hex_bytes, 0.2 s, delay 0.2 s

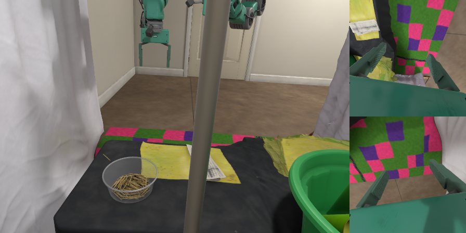R -77 168 957, 0 100 0, -100 0 -7, 104. L 128 60 895, -2 100 -1, 22 1 98, 104. Camera 405, 2 39 92, 100 -5 0

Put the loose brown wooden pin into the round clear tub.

8A272880180080073B0006FB8497FB8037FD73B000
